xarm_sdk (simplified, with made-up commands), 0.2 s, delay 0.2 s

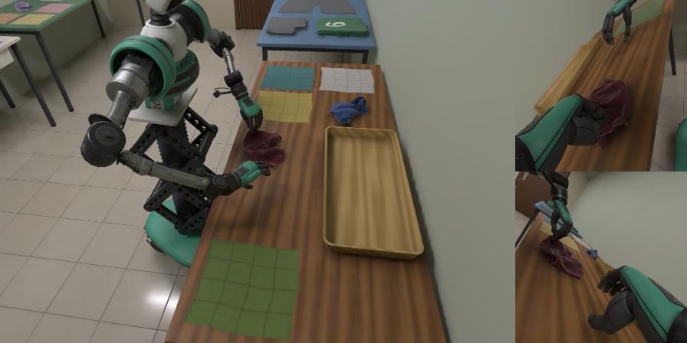R 382 -264 851, 28 46 -85, 45 72 53, 49, tips 15 15 124, 21 79 126, 4 79 126, -13 80 122, -27 82 109. L 307 52 837, 5 -4 -100, -75 66 -6, 0, tips 15 -57 117, 25 -59 126, 4 -52 124, -12 -50 121, -28 -52 110. Base. Camera 566 -1150 1680, -14 74 -66, 99 16 -3
right.set_servo_cartesian([382.2, -264.1, 850.9, 147.8, -0.3, 148.3])
right.set_gripper_position(437)
right.move_thumb(15.0, 14.7, 124.3)
right.move_index(21.1, 78.8, 125.7)
right.move_middle(4.1, 79.3, 125.7)
right.move_ring(-12.8, 80.1, 121.7)
right.move_little(-27.2, 82.3, 109.0)
left.set_servo_cartesian([307.2, 51.7, 837.1, -176.3, 0.2, -131.6])
left.set_gripper_position(0)
left.move_thumb(15.5, -57.2, 117.0)
left.move_index(24.9, -59.0, 126.4)
left.move_middle(4.1, -52.3, 124.2)
left.move_ring(-12.2, -50.1, 121.3)
left.move_little(-28.0, -52.1, 109.5)
base.move(0.0, 0.0, 0.0)

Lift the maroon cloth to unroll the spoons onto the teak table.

right.set_gripper_position(435)
right.move_thumb(15.1, 14.4, 124.3)
right.move_index(21.2, 79.1, 125.7)
right.move_middle(4.1, 79.8, 125.7)
right.move_ring(-12.8, 80.3, 121.7)
right.move_little(-27.2, 82.1, 109.0)
left.set_servo_cartesian([318.7, 46.6, 855.0, -175.8, 0.5, -128.3])
left.move_thumb(19.3, -73.9, 106.3)
left.move_index(19.3, -35.3, 116.0)
left.move_middle(4.8, -44.6, 120.1)
left.move_ring(-12.2, -50.0, 121.3)
